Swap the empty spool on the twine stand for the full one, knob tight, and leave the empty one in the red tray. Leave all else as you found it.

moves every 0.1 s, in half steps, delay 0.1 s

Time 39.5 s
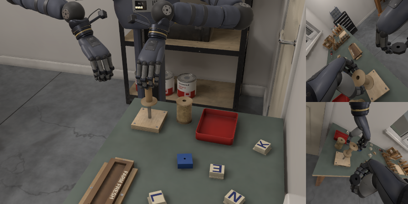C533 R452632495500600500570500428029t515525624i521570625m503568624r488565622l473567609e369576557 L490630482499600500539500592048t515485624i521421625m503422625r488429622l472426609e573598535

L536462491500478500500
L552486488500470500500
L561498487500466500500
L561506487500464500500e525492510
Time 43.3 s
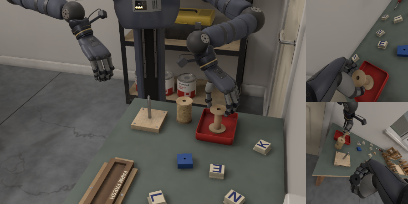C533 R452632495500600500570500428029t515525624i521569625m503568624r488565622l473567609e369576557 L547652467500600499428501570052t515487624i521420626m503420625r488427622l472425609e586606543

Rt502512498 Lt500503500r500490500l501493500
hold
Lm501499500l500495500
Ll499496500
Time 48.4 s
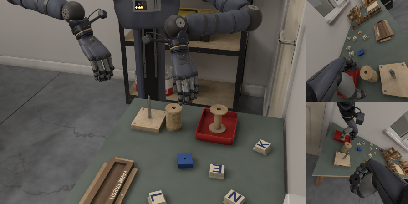C533 R452632495500600500570500428029t516524624i521569625m504568624r488565622l473567609e369576557 L515644477500600500484500599070t515496624i521411626m504411625r488410622l472409608e583603540

L481500479500520500500
L486500485500514500500
L493500493500508500500
L497500498
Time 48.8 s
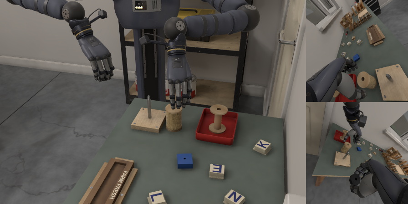C533 R452632495500600500570500428029t516524624i521569625m504568624r488565622l473567609e369576557 L511644473501600501497500600070t515496624i521411626m504411625r488410622l472408608e580603538

hold
hold
hold
Rt501513498
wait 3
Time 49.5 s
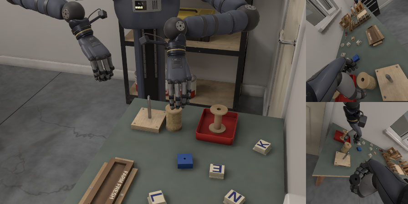C533 R452632495500600500570500428029t516524625i521569625m504568624r488565622l473567609e369576557 L511644473500600500498500600070t515496624i521411626m504411625r488410622l472409608e580603538

L500518500499500502500t500499500r500502500l500502501
L500536500t500494500i500502500m500501500r500506500l500506501
L500540500t500496500i500503500m500503500r500503500l500503501
L500532500t500494500i500504500m500505500r500505500l500504500
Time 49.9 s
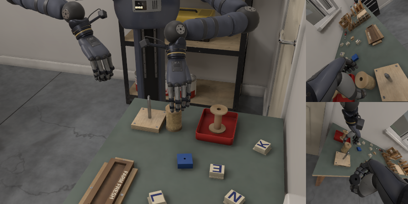C533 R452632495500600500570500428029t516524625i521569625m504568624r488565622l473567609e369576557 L511648473500600500498500600068t515494624i521411626m504411625r488413622l473412609e580605539

L500520500t500495500i500505500m500505500r500505500l500504500
Li500504500m500505500
Lt500500501i501500500m500501500
Lt500493500i500503500m500501500r500503500l500502500
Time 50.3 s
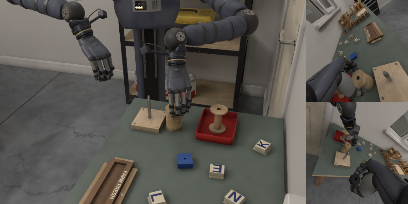C533 R452632495500600500570500428029t516524625i521569625m504568624r488565622l473567609e369576557 L511653472500600500498500600056t515488624i521417625m504417625r488419622l473417610e580607540

Lt501485499i500507500m500503500r500503500l500503500
Rt500513497m500499500 Lt501479496i499511499m500506499
Lt501482496i500510499
Lt501480496i500514498m500509499r500504500l500504500
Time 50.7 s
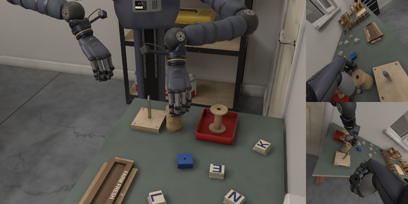C533 R452632495500600500570500428029t516524625i521569625m504568624r488565622l473567609e369576557 L511653473500600500498500600049t515482624i521419626m504418625r488422622l472420610e580607540

hold
Li499514498
hold
hold
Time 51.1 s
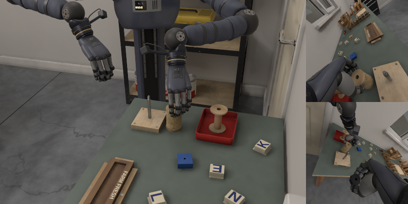C533 R452632495500600500570500428029t515525625i521569625m504568624r488565622l473567609e369576557 L511653473500600500498500600048t515482624i522420625m504419625r488425622l472423610e580607540

L500478500
L502454501e502474494
Rt503513497 L499424502e506456492
L498406503
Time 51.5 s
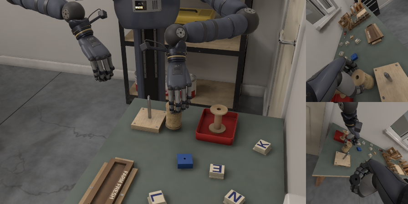C533 R452632495500600500570500428029t515525625i521569625m504568624r488565622l473567609e369576557 L511648473500600500498500600048t515482624i521420625m504419625r488425622l472424610e580605539

L485404507500506500500
L472414512500512500500
L460436516500522500500
L453456518500530500500
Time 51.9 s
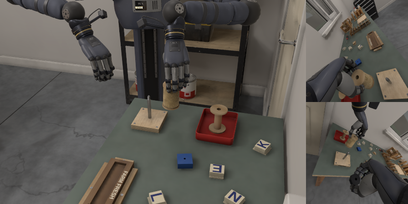C533 R452632495500600500570500428029t516525625i521570625m504568624r488565622l473567609e369576557 L508629474500600500502500600048t515482624i521420625m504419626r488425622l472424610e579595537

L448470522500534500500
L444476524500536500500
L448484522500532500500
L460492516500526500500
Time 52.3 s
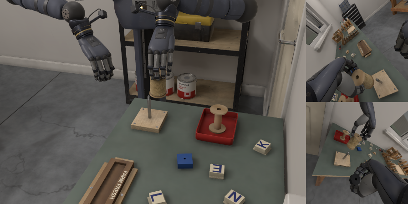C533 R452632495500600500570500428029t516525625i521570625m504568624r488565622l473567609e369576557 L496621479500600500527500596048t515482624i521420625m504419626r488425622l472424610e575593535

L476508510500516500500e492500497
L488518506e502504501
L496514502
hold
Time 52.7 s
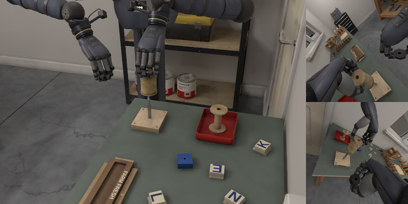C533 R452632495500600500570500428029t516525625i521570625m504568624r488565622l473567609e369576557 L490622481500600500539500592048t515482624i521420625m504419626r488425622l472424610e573593534

hold
Rt501513497
L502502501
L499508504497500498500
L498514506493500495500
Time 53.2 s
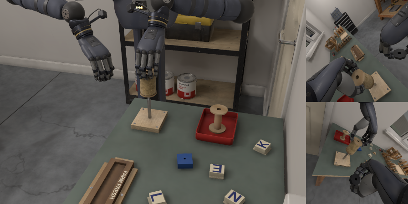C533 R452632495500600500570500428029t516525625i521570625m504568624r488565622l473567609e369576557 L490623481500600500538500592048t515482624i521420625m504419626r488425622l472424610e573593534

L498520506493500495500
L500526503
L500528500
L500530500
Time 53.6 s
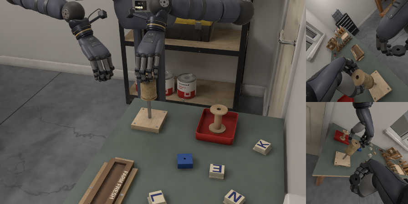C533 R452632495500600500570500428029t516525625i521570625m504568624r488565622l473567609e369576557 L490628482503600496538503592048t515482624i521420625m504419626r488425622l472424610e573595534

L500536500
L500546500
L500554500
L500558500
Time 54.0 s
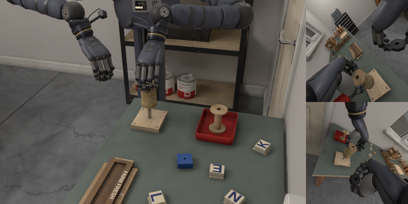C533 R452632495500600500570500428029t516525625i521570625m504568624r488565622l473567609e369576557 L490636482503600496539503592048t515482624i521420625m504419626r488425622l472424610e574600535

L500548500e505518506
L500534500
L502524501
L500520500t500485497i499510499m501506498
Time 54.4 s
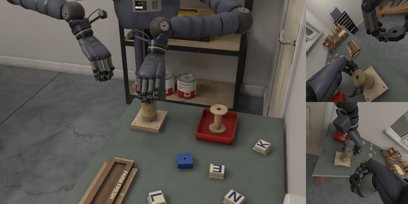C533 R452632495500600500570500428029t516525625i521570625m504568624r488565622l473567609e369576557 L490646482503600496539503592048t515482624i521420625m504419626r488425622l472424610e574604536

L500510500t500495500i500503500m500502500
Lt500501500i500499500m500499500r500499500l500499500
Lt500502500i500498500m500498500r500497500l500497500
Lt500503500i500497500m500497500r500496500l500496500
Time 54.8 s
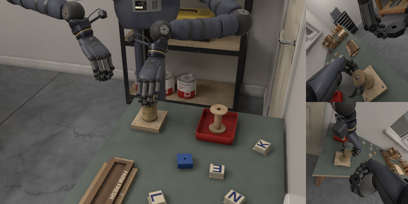C533 R452632495500600500570500428029t516525625i521570625m504568624r488565622l473567609e369576557 L490649482503600496539503592051t515484624i521418625m504418626r488425622l472423610e574606536

Lt500504500i500496500m500496500r500495500l500495500
Lt500506500i500497500m500497500r500493500l500494500
Lt500504500i500501500m500501500
Li500501500l500497500
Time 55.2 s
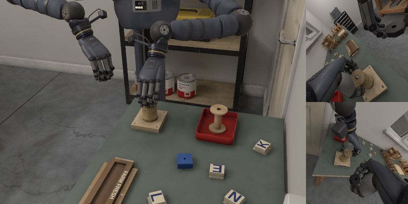C533 R452632495500600500570500428029t516525625i521570625m504568624r488565622l473567609e369576557 L490649482503600496539503592060t515489624i521415625m504414625r488418622l472416610e574606536

Li500501500
hold
hold
L500478500500494500500t500508500i500492500m500492500r500491500l501495499
L503456500500488500500t500517500i500484500m500483500r500483500l501488496
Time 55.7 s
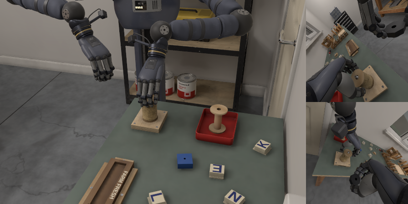C533 R452632495500600500570500428029t516525625i521570625m504568624r488565622l473567609e369576557 L490649482503600496538502592060t515491624i521416625m504416626r488415622l472413610e574606536

L517432497500480503500t500520499i500480499m500480500r500480500l501487495
R503498500 L537420492500474503500l500491496
R522496493 L562424488502472501500i500495499l499493496
R548494485 L580438483502472501500i500499500e536464511
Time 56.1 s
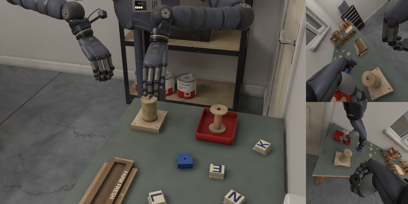C533 R453632495500600500570500428029t516525625i521570625m504568624r488565622l473567609e369576557 L495634481502600497523503597096t515511623i521395624m504395626r488394622l473400604e575600536

R574494474 L590444480502472501500e543464516
R595490469 L593446480502472501500e543466518
R605488466 L590446480502472501500
R603488465 L589444482502472501500
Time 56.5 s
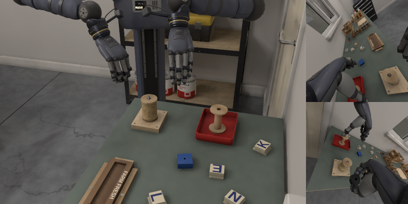C533 R470630489500600501570501428029t516525625i521570625m504568624r488565622l473567609e381574546 L515622476501600498501502600096t515512623i521394624m504394626r488394622l473399604e583593539

R594492471 L589444482500472500500
R579498475e570494466 L587446481500472500500
R550510484e547500479 L587446481502474501500
R522520493e522510489 L586448482502474501500
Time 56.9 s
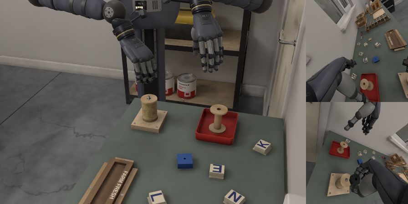C533 R489629482500600501570501428029t516525625i521570625m504568624r488565622l473567609e399572535 L534610472500600499480501598096t515512623i521394624m504394626r488394622l473399604e590587542

R504518498e505510496 L575452484500476500500
Re500502500 L564458486500480500500
L547470489500484500500
L532480493500490500500
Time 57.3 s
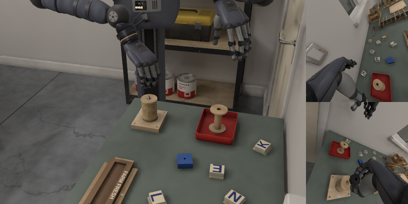C533 R490632481500600500570500428029t516525625i521570625m504568624r488565622l473567609e402574534 L550600468499600500464500593096t515512623i521394624m504394626r488394622l473399604e594582545

L514490498500496500500
R500498500
L500500500
L500500500
hold
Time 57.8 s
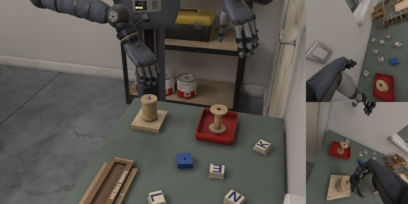C533 R490632481500600500570500428029t516525625i521570625m504568624r488565622l473567609e402574534 L552598467499600500461500592096t515512623i521394624m504394626r488394622l473399604e594581545

hold
hold
R500514500
R500530500
R498538499503498500500
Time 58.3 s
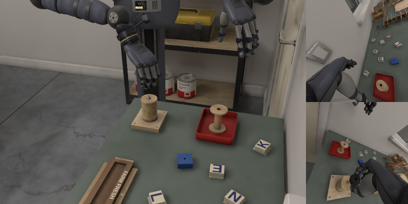C533 R490634481500600500570500428029t516525625i521570625m504568624r488565622l473567609e402574534 L553598467499600500461500592096t515512623i521394624m504394626r488394622l473399604e594581545

R498536499
R500528500
R500518500
R500512500
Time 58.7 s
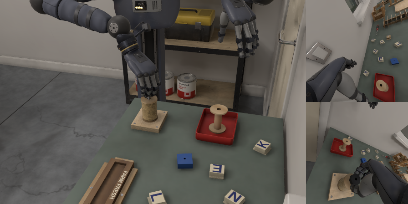C533 R490641481500600502570501429029t516525625i521570625m504568624r488565622l473567609e402578533 L552598467500600500461500592096t515512623i521394624m504394626r488394622l473399604e594581545

R500510500500504500500
R500506500500524500500
R502502501499546502500
R502502501500566503500
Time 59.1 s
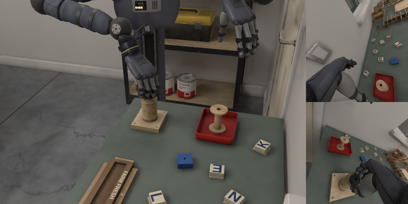C533 R490643481500600501561501421029t515525625i521569625m504568624r488565622l473567609e403579533 L552598467500600500461500592096t515512623i521394624m504394626r488394622l473398604e594581545

R500502500502582501500
R502502501499588502500
R502502501499590502500
R500502500500590503500
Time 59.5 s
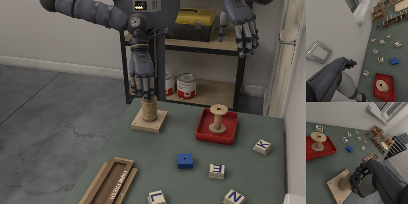C533 R490643481500600501506501400029t514525625i521569625m504568624r488565622l473567609e411576530 L552598467500600500461500592096t515512623i521394624m504394626r488394622l473398604e594581545

R500502500500590503500
R502502501500590503500
R500502500502588501500
R500502500502576501500
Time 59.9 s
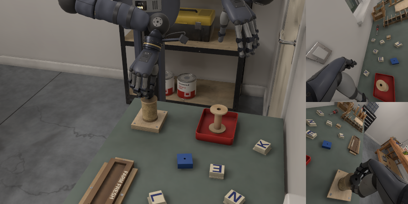C533 R490643481500600501442501418029t514525625i521569625m504568624r488565622l473567609e428577527 L553598467500600500461500592096t515512623i521394624m504394626r488394622l473398604e594581545

R502502501500558503500
R502502501500532503500
Rt504513496i499491498
hold
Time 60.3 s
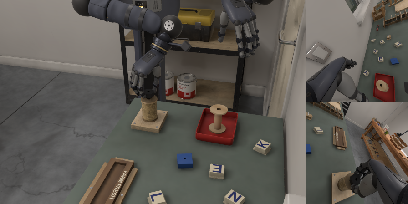C533 R491643481499600501418500443029t514525625i521569625m504569624r488565622l473567609e439580527 L553598467500600500461500592096t515512623i521394624m504394626r488394622l472398603e594581545

hold
Rt502510498i499493498
Rt500503500i500497500m500499500
Rt500499500i500501500m500501500r500501500l500501500
Rt500498500i500502500m500502500r500503500l500503500
Rt500497500i500503500m500504500r500504500l500504500
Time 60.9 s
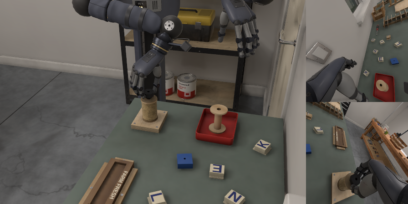C533 R491643482499600501418500443031t515524624i521571625m504569625r488565622l473567609e439580527 L552598467499600500461500592096t515512623i521394624m504394626r488394622l472397603e594581545

Rt500496500i500504500m500505500r500505500l500505500
Rt500494500i500505500m500506500r500510500l500510500
Rt500495500i500503500r500509500l500509500
Rm500502501
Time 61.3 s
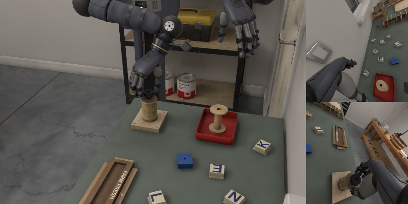C533 R491643481499600502418500443042t515518624i521576625m504576625r488574622l473577610e440580527 L553598467499600500461500592096t515512623i521394624m504394626r488394622l472397603e594581545

Rm500501501
R498500496
R494500477498490499500
R491500454497480498500
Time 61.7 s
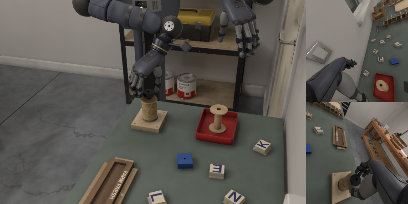C533 R491643481499600501418500442045t515516624i521577625m504577626r488578622l473580609e440580527 L553598467499600500461500592096t515512623i521394624m504394626r488394622l472397603e594581545

R485498452498476499500
R476500461498476499500
R467500477497476500500t499506500
R460500494499476502500t497508500
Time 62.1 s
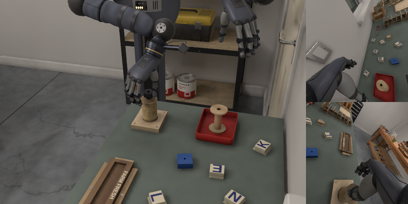C533 R488643472501600500430500429051t519511625i521577625m504577626r488578622l473580609e436579527 L553598467499600500461500592096t515512623i521394624m504394626r488394622l472397603e594581545

R465500515500476500500t493507500
R472502529502474501500t490505500
R494502540502472501500t488497500
R516502540500472500500t490492500
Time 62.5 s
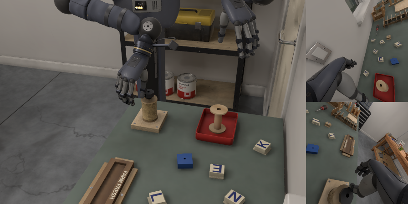C533 R481643474500600500443500418035t517526624i521577625m504577626r488578622l473580609e425577528 L552598467500600500461500592096t515512623i521394624m504394626r488394622l472397603e594581545

R534502531500474500500t494489500
R545502517500476500500t499490500
R546502498500476500500t502493500
R542500483500476500500t505496501
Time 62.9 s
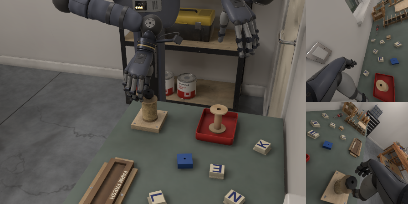C533 R488643479500600500460500408046t507515623i521577625m504577626r488578622l473580609e423576528 L552598467499600500461500592096t515512623i521394624m504394626r488394622l472397603e594581545

R529500469500476500500t507499501
R515500462500476500500t508503501
R496500461500476500500t506507500
R479502468498476499500t503510500
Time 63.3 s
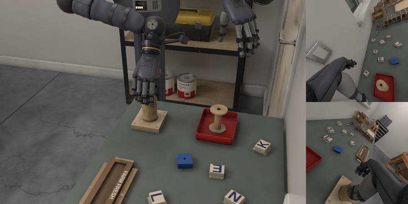C533 R494643473500600500478500403054t516507624i521577625m504577626r488578622l473580609e426577528 L553598468499600500461500592096t515512623i521394624m504394626r488394622l472397603e594581545

R467502481498476499500t499511500
R460502498500476500500t495509500
R460504518502476501500 L494498501
R471506534500474500500t490495501 L494498501
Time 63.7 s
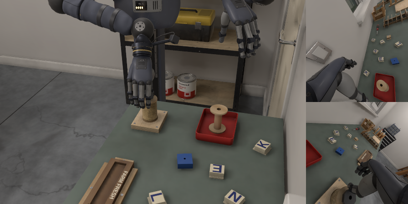C533 R489643469500600500495500400035t524527623i521577625m504577626r488578622l473580609e419577528 L553598467499600500461500592096t515512623i521394624m504394626r488394622l472397603e594581545

R493506544500474500500t490488501
R517504546502474501500t494485501 L503498502
R536502535502474501500t498486501
R547502521500476500500t502490501
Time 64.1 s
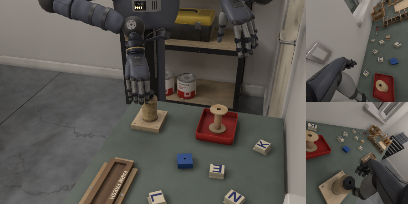C533 R488643477500600500514500401043t508518624i521577625m504577626r488578622l473580609e411576530 L552598467500600500461500592096t515512623i521394624m504394626r488394622l472397603e594581545

R548502505501476498500t505495501 L502500501
R541500487501476498500t507500501
R525500471500476500500t507504500
R511500464498476499500t505507500
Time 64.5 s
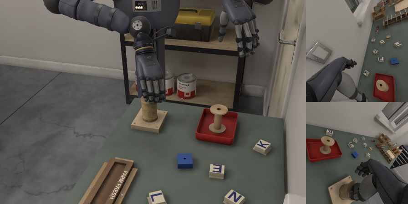C533 R497643477500600500532500405055t514506625i521577625m504577626r488578622l473580609e415577529 L552598468499600500461500592096t515512623i521394624m504394626r488394622l472397603e594581545

R493500465498476499500t501510500
R476502471500476500500t497511500
R462502485500476500500t494508499
R454504502500476500500t491501500 L496500499
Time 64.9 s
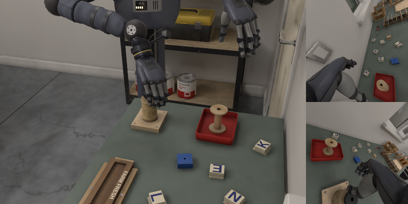C533 R497643470500600500549500413040t524521624i521577625m504577626r488578622l473580609e415579529 L553598468499600500461500592096t515512623i521394624m504394626r488394622l472397603e594581545

R459506523500476500500t489494500 L493500500
R474508540502476501500t491488501 L494498501
R497506549502474501500t496484502
R514504546500476500500t501486502 L505498503
